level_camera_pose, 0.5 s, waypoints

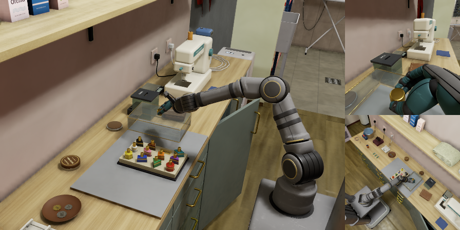R -8 702 1307, -70 68 21, 29 0 96, 21, tips 12 21 104, 20 54 105, 4 55 105. Base. Camera 845, 3 48 88, 100 -6 0
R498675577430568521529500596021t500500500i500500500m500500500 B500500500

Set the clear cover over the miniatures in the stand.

R496664554431569522530500595006t503518495i499490497m501493497
